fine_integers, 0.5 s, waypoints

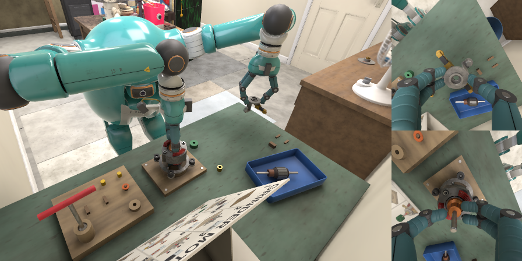R 471 -54 112, 2 2 -100, -91 40 -1, 22, tips 0 -24 131, 12 14 131, -12 16 131. L 461 248 158, 0 -1 -100, 57 82 -1, 35, tips 0 26 145, 12 -25 146, -12 -27 147. Base. Camera 854 -263 526, -62 45 -65, 54 84 7
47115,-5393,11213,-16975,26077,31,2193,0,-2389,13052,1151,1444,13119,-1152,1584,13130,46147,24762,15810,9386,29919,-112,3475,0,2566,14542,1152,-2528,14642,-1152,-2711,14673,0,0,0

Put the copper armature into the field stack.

47111,-5390,11961,-16974,26074,31,2704,0,-2289,12952,1151,2118,13020,-1152,2090,13027,46141,24759,15854,9385,29917,-111,2008,0,1443,14189,1151,-1751,14438,-1152,-1804,14472,9,0,0
